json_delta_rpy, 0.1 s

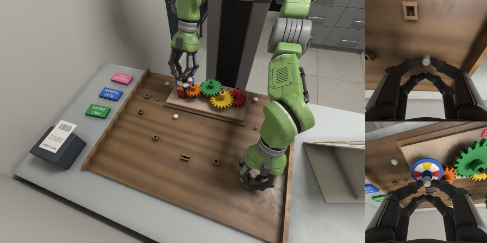R 374 -106 123, 42 -7 -91, 17 99 0, 13, tips 18 -12 146, 18 17 146, -18 5 147, -18 -6 147. L 646 217 35, 26 0 -97, -1 100 0, 16, tips 19 16 146, 18 -17 147, -18 -8 147, -18 6 147. Base. Camera 838 122 596, -48 -26 -84, -35 93 -9

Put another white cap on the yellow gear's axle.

{"right": {"grip": 0.00, "thumb": {"thumb_x": 0.0, "thumb_y": -3.1, "thumb_z": 1.3}, "index": {"index_x": 0.0, "index_y": 5.6, "index_z": 2.4}, "middle": {"middle_x": 0.0, "middle_y": 5.4, "middle_z": 2.5}, "ring": {"ring_x": 0.0, "ring_y": -5.1, "ring_z": 2.4}}, "left": {"grip": 0.00, "thumb": {"thumb_x": 0.0, "thumb_y": -3.2, "thumb_z": -0.7}, "index": {"index_x": 0.0, "index_y": 4.6, "index_z": -1.9}, "middle": {"middle_x": 0.0, "middle_y": 2.0, "middle_z": -1.4}, "ring": {"ring_x": 0.0, "ring_y": -3.6, "ring_z": -2.3}}}
